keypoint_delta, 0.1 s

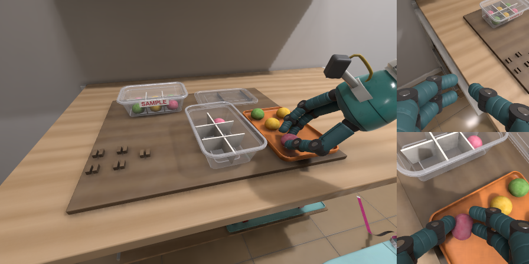R 176 190 247, -51 80 32, 27 -20 94, 17, tips 0 -18 145, 12 16 146, -12 18 146. L -373 60 154, 22 75 62, 94 1 -35, 12, tips 0 15 146, 12 -14 147, -12 -14 147. Base. Head -14 36. Camera 231, 0 59 81, 100 0 0

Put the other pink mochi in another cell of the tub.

R500483500501499504499501496t500502499i500501500m500498500 L500500500496500502504500498t500499500i500501500m500501500 B500500500 E500499
